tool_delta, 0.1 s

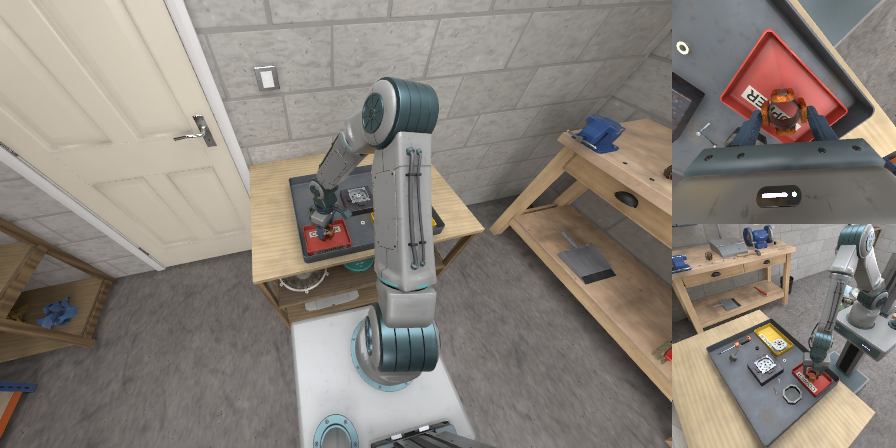R -39 690 506, -1 100 0, -48 -1 -88, 65. Base. Camera 757, 0 79 61, 100 0 0

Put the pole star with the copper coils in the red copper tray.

R502501512500500500491 B500500500
